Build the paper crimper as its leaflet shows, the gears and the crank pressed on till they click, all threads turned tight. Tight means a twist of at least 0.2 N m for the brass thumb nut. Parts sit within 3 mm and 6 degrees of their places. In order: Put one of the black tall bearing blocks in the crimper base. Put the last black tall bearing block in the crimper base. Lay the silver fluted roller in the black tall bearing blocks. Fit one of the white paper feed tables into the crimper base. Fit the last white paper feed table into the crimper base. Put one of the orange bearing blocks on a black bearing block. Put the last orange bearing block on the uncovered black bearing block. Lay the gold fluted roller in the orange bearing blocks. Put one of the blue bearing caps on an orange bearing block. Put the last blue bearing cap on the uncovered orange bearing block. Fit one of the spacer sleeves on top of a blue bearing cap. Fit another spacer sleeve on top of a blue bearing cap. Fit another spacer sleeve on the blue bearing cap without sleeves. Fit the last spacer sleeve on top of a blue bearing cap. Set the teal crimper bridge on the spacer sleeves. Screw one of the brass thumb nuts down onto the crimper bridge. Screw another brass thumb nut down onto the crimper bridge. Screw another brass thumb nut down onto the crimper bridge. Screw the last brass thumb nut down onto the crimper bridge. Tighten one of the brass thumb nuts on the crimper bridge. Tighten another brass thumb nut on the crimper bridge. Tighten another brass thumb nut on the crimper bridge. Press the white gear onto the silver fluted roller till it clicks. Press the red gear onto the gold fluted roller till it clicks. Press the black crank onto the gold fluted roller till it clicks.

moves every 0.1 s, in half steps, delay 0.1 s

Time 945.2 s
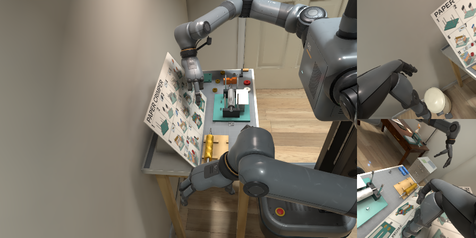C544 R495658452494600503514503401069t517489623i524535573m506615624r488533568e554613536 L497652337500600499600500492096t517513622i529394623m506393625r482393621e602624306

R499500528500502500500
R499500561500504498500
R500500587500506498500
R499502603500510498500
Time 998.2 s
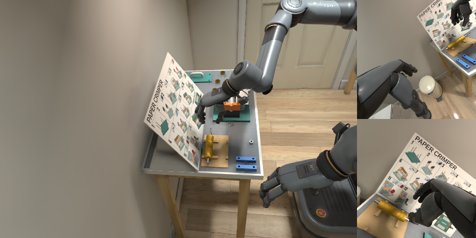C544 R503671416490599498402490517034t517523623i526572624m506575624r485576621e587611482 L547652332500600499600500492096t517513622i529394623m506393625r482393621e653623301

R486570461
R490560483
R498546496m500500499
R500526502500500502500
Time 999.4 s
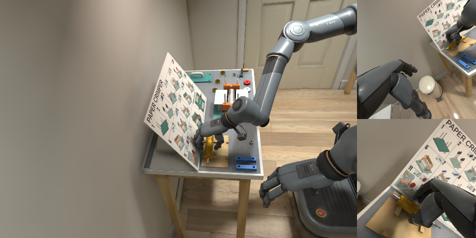C544 R501693409488599503402488515040t517519623i526575624m506575624r485576621e588623471 L547652333500600499600500492096t517513622i529394623m506393625r482393621e653623301

hold
hold
hold
Rt500505500i500496500m500496500r500495500
hold
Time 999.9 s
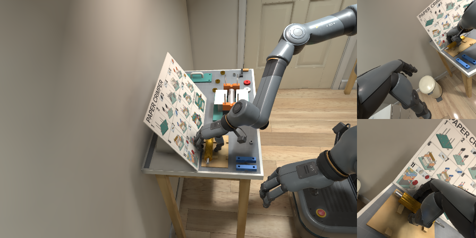C544 R501696409488599502402488515039t517519623i526574624m506575624r485575621e588625471 L547652332500600499600500492096t517513622i529394623m506393625r482393621e653623301

Ri500496500r500495500
Rt500504500i500496500m500496500r500495500
Ri500496500m500496500r500495500
Rt500503500i500496500r500495500
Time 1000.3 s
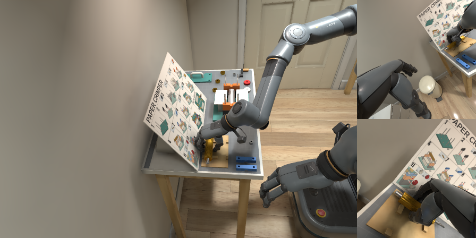C544 R501696409488599502402488515028t517524623i526569624m506569624r486568621e588625471 L547652332500600499600500492096t517513622i529394623m506393625r482393621e653623301

Rt500499500i500496500m500496500r500499500
Ri500501500m500499500
Rt500507499i500497499r500498499
Rt501515497i500494498m500498499r500497499
Rt502520495i499490497m500495498
Rr500496499
R500486500t502518495i499489497m500494498
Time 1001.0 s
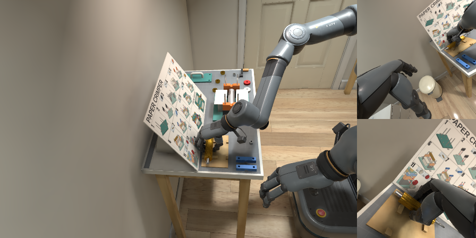C544 R501696409488599502402488515025t517526623i525567624m506568624r486568621e588625471 L547652332500600499600500492096t517513622i529394623m506393625r482393621e653623301

R500464500
R505442509
R513428527e493448549
R521422546e495436567
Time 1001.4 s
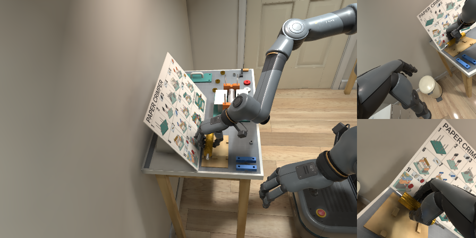C544 R501688410488599502402488515024t517526623i525567624m506567624r486567621e588621473 L547652332500600500600500492096t517513622i529394623m506393625r482393621e653623301

R529422559e501438578
R534428567e510440585
R536430570
R539434574
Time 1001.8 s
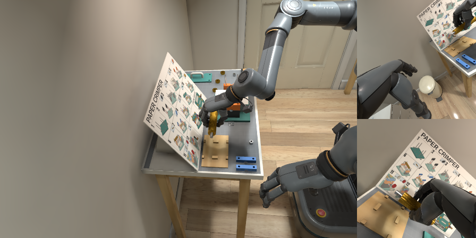C544 R507672423487599502402487515024t517526623i525567624m506567624r486567621e588608490 L547652333500600499600500492096t517513622i529394623m506393625r482393621e653623301

R541440578
R541444580e538460584
R541448582e543462580
R544456584e549468579
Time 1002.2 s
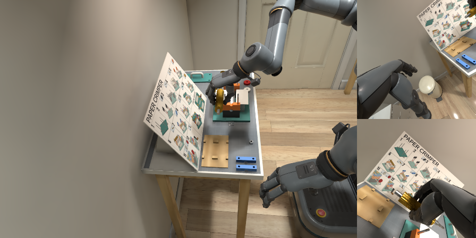C544 R516659439487599502402487515024t517526623i525567624m506567624r486567621e594599509 L547652333500600499600500491096t517513622i529394623m506393625r482393621e653623301

R546464585e555474580
R546478587e559484576
R546498585e558496570
R538526572e549510559
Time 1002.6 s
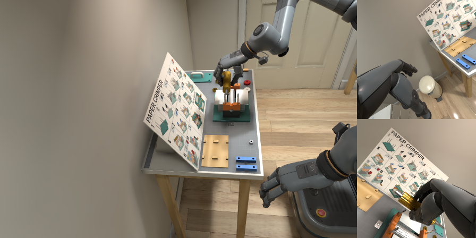C544 R527654460487599502402487515024t517526623i525567624m506567624r486567621e609594530 L547652333500600500600500492096t517513622i529394623m506393625r482393621e653623301

R528556551e529522539
R517572530e508528519
R507568511
R502556502
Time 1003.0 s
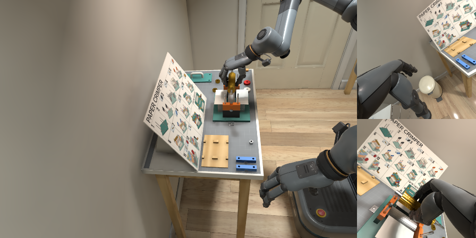C544 R531666467488599502402488515024t517526623i525567624m506567624r486567621e613598535 L547652333500600499600500491096t517513622i529394623m506393625r482393621e653623301

R502548500
R502532500
R500514500
R500500500
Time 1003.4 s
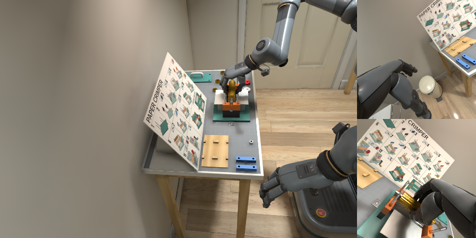C544 R531675467488599503402488515024t517526623i525567624m506567624r486567621e610603535 L547652333500600499600500492096t517513622i529394623m506393625r482393621e653623301

hold
hold
hold
R500508500
R500518500502498500500
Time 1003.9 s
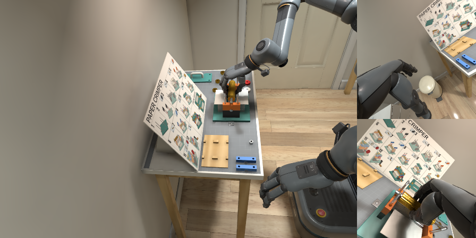C544 R531675467488599503402488515024t517526623i525567624m506567624r486567621e610604535 L547652333500600499600500492096t517513622i529394623m506393625r482393621e653623301

R500522500
R500516500t500519495i499490498m500495499
R500508500
hold
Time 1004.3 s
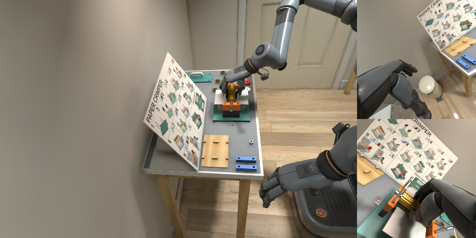C544 R531679467488599503402488514024t517526623i525567624m506567624r486567621e610606535 L547652333500600499600500492096t517513622i529394623m506393625r482393621e653623301

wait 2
R500500502t501510498i500495499m500497499r500498500
Rt501500500i500499500m500499500r500499500
Rt500499500i500501500m500501500r500501500
Rt500499500i500502500m500502500r500502500
Rt499499500i500502500m500503500r500503500
Rt500498500i500503500m500503500r500503500
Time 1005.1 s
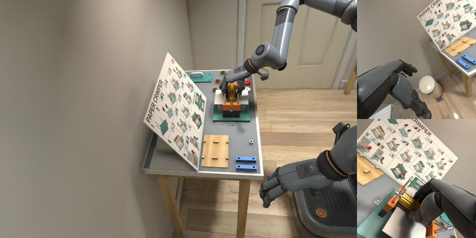C544 R531679467488599503402488514028t517524624i525568625m506568625r486568621e610606535 L547652333500600499600500492096t517513622i529394623m506393625r482393621e653623301

Rt500493500i501507500m500507500r499508500
Rt500494500
hold
Rr500501500
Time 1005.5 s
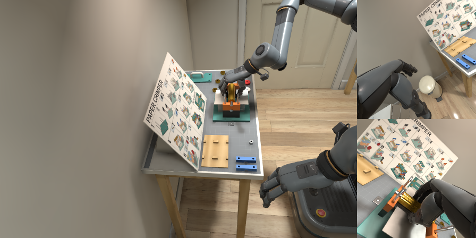C544 R531679468488599503402488514040t517518624i526575625m506575625r485576621e610606535 L547652333500600499600500492096t517513622i529394623m506393625r482393621e653623301

hold
hold
R500490500e502488498
R500472500
R500456500
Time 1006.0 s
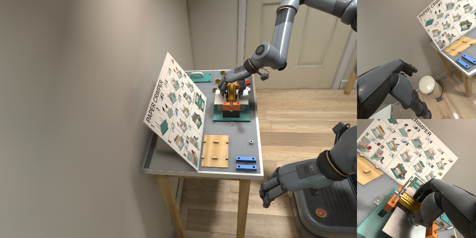C544 R531679468488599503402488514042t516517624i526576625m506576625r485576621e610605535 L547652333500600499600500492096t517513622i529394623m506393625r482393621e653623301

R502452498
R502464500
R500482500
hold
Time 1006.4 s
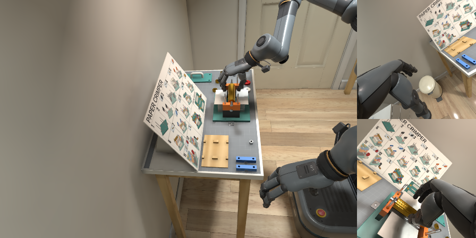C544 R531670467488599503402487514042t516517624i526576625m506576625r485576621e612601535 L547652332500600499600500492096t517513622i529394623m506393625r482393621e653623301

hold
hold
Rt500497501i500505501m500496498r500499499
Rt500488501i501514502m500483488r501487494
Rt500478500i502522501m500470469r502470477
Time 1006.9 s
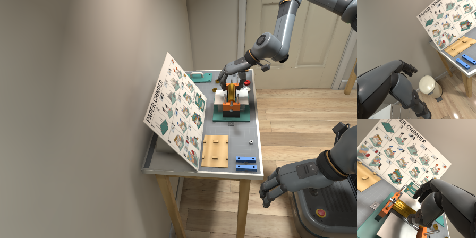C544 R531669467488599503402488514043t516517624i526577625m506575624r485576621e612601535 L547652333500600499600500492096t517513622i529394623m506393625r482393621e653623301

Rt500475498i502523498m500474459r502467458
Rt501480497i502516497m500485467r501479455
Rm500498482r500493469
Rm500499492r500499486
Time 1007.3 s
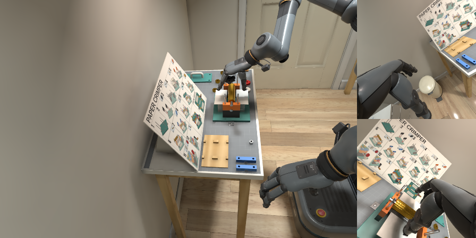C544 R531669467488599503402488514068t517489623i529603625m506544581r487541576e612601535 L547652333500600499600500492096t517513622i529394623m506393625r482393621e653623301

Rm500500495r500500495
R500498496t500502501i500497501m500499497r500500498
R498482478498502500500t499508502i499492501
R495468456498504498500t500511502i499489501
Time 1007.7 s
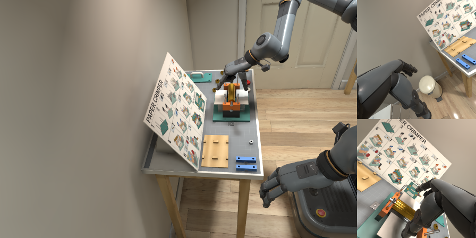C544 R531669467488599503402488514071t517487622i529605624m506544575r487541567e611601535 L547652333500600499600500492096t517513622i529394623m506393625r482393621e653623301

R494466428496504496500i500494500e462480452
R496476408495504494500t500505500i500496500e452482435
R497496400495506494500t500502500i500496500e448496427
R501516399495506494500t500517502i499481501m500500498r500500498e447510423
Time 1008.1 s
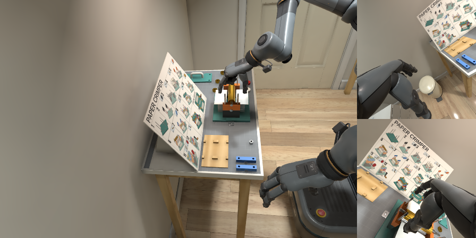C544 R530663453491600500402491517055t517498624i528595625m506544575r487540567e604597526 L547652333500600499600500492096t517513622i529394623m506393625r482393621e653623301

R503532403496506496500t500504500i500496500m500500499r500500499e451520423
R506542407496506496500t500498499i501504499m500499500e457526422
R506550411494506497500i501510499m500500501r500500501e463532424
R506554413494506497500t500495499e469534425
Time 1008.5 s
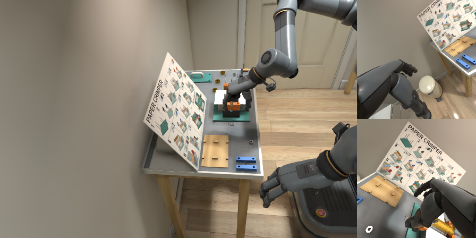C544 R531670429495600497403496523047t517503624i527590625m506544574r487540566e592603505 L547652333500600499600500492096t517513622i529394623m506393625r482393621e653623301

R509558417496506496500e476536426
R509558417496504496500e479544422
R509556415496502498500e485544419
R509552417e493536420
